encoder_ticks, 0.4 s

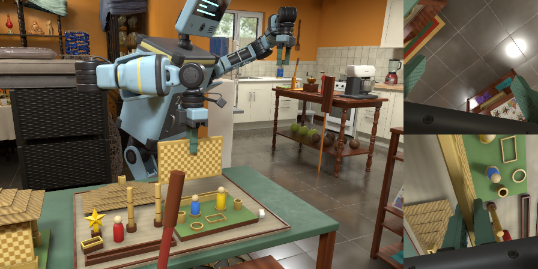R joints 124 77 -99 101 -87 93 -33, 443 -478 211, 0 -1 -100, 83 -55 1, 9. L joints 140 42 -84 89 -67 115 -127, 468 252 447, 0 0 -100, 0 100 0, 110. Torso joints 450. Base. Camera 907 -1187 467, -50 83 -25, 85 52 2
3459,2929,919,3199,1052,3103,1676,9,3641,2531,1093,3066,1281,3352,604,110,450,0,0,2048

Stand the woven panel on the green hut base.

3384,2904,899,3244,1023,3012,1735,0,3642,2531,1093,3066,1282,3352,605,110,450,0,0,2048
